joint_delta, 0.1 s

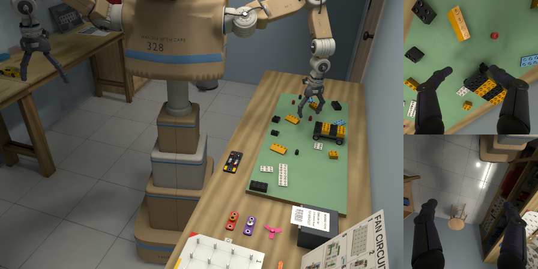R joints -38 147 45 85 -84 42 37, 404 -369 404, 0 0 -100, 0 100 0, 126, tips 0 -74 146, 0 74 147. L joints 49 121 -109 112 -32 2 15, 14 602 105, 0 0 -100, -47 88 0, 72, tips 0 44 146, 0 -44 147. Torso joints 588. Base. Camera 1374 272 892, -82 -10 -57, -12 99 0

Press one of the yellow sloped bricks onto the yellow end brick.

L476513476527543486351499i500500500 B500500500
